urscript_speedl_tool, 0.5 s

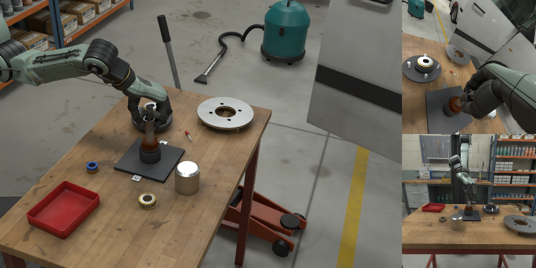R -118 757 1114, 0 100 -1, 92 0 40, 23, tips 20 34 148, 31 76 150, 8 76 150, -14 49 73. Base. Camera 898, 2 58 81, 100 -4 0

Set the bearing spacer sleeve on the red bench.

speedl(in_tool([0.048, -0.013, -0.118, 0.00, 0.00, 0.00]), a=5)
rq_move(237)
set_thumb([0.000, 0.002, 0.000])
set_index([0.000, 0.000, 0.000])
set_middle([0.000, 0.000, 0.000])
set_ring([0.000, 0.003, -0.009])
set_base([0.000, 0.000, 0.000])
